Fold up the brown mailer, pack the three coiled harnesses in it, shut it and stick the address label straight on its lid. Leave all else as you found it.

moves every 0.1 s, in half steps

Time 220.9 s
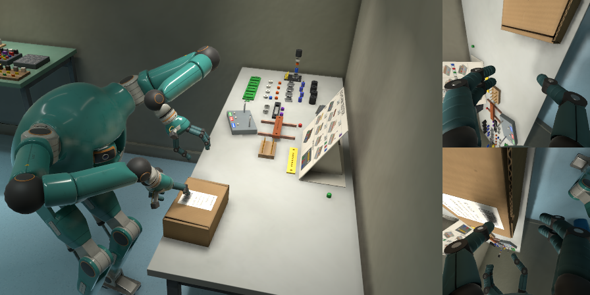C532 R471714521533578553406527518076t500453645i512547647m488546647e394654445 L490695563560580492421560507069t500544645i512458647m488457647e497633626

R495524498 L521482580504484524500
R500522500 L523482580501486526500
R500518500 L521482580498490525500
R500514500t500502501 L521482580495492522500
R499506498t500504501 L521484574490494518500
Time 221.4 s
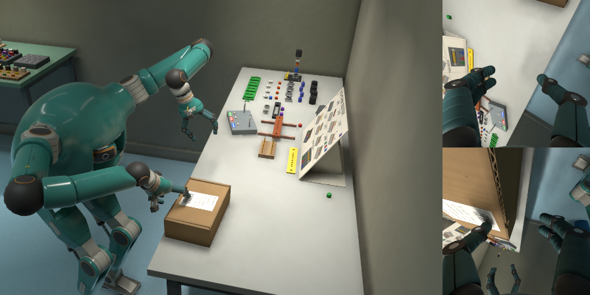C532 R471716521534577553406529518080t500449645i512547647m488546647e394655444 L495690585541591495409541497070t500544645i512457647m488457647e490636658

R499492498 L517486562491496513500
R500478500t500506501 L511490543494498507500
R500470500t500506501 L505496520497498503500
R500472500t500502500
Rt500499500
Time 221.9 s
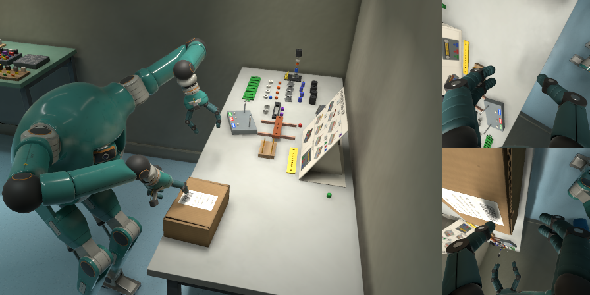C532 R471711521533578553406527518074t500455646i512547647m488546647e393653444 L497688593537593491407536494070t500544645i512457647m488457647e483640672

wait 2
R500500500
R500498500
R498484496
R498466490
R491450476496498500500
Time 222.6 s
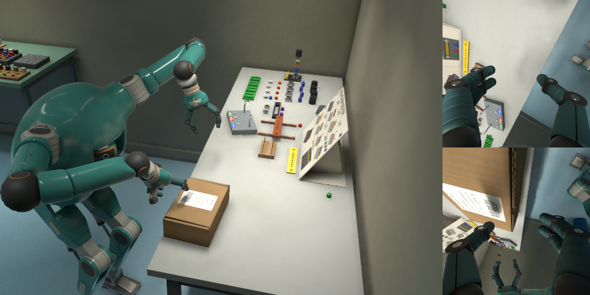C532 R471708521533578553406527518076t500454646i512547647m488546647e392652444 L497688593537593492407536494070t500544645i512457647m488457647e483640672

R482444460492496501500
R472450443487492501500
R464462426482486499500e446480496
R460466417479484498500
R460468417478484501500
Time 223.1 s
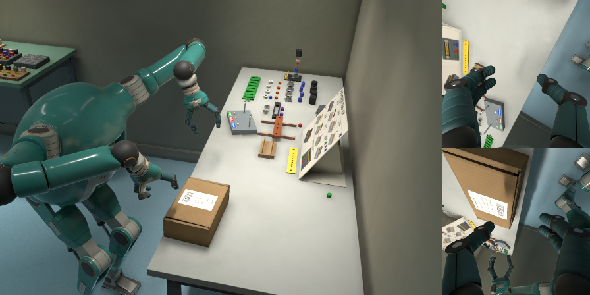C532 R463695503529585545405529506076t500454646i512547647m488546647e379647443 L497688593537593492407536494070t500544645i512457647m488457647e483640672

R461468419478484501500
R462470421478486501500
R466474430483488501500
R473480446487490501500
R486488469491494500500
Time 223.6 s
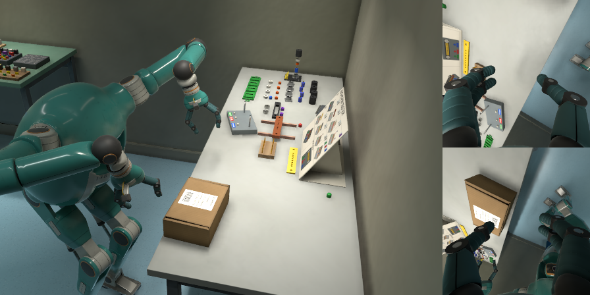C532 R454687484523591534405529489076t500454646i512547647m488546647e369646443 L497688593537593492407536494070t500544645i512457647m488457647e483640672

R495496489496498500500
hold
hold
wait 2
R503500501
hold
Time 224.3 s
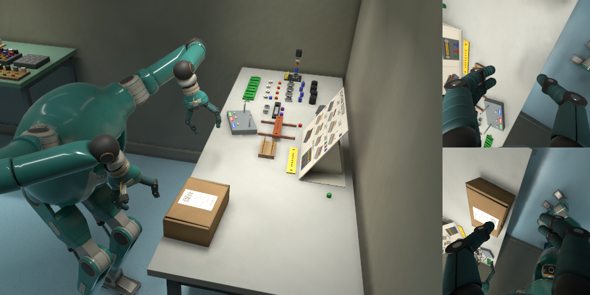C532 R453687482523592532405528487076t500454646i512547647m488546647e368646443 L497688593537593492407536494070t500544645i512457647m488457647e483640672

hold
hold
hold
hold
hold
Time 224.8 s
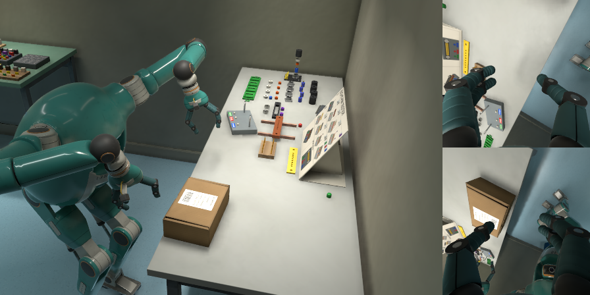C532 R453687482523592532405528487076t500454646i512547647m488546647e368646443 L497688593537593492407536494070t500544645i512457647m488457647e483640672

hold
hold
hold
hold
hold
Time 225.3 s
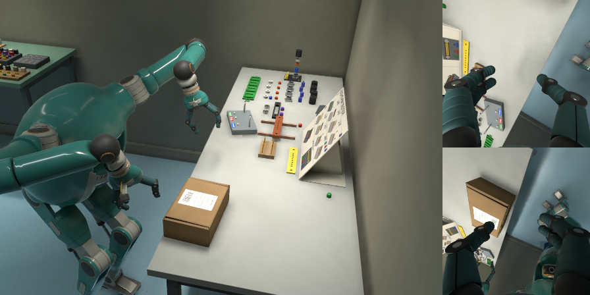C532 R453687482523592532405528487076t500454646i512547647m488546647e368646443 L497688593537593492407536494070t500544645i512457647m488457647e483640672

done
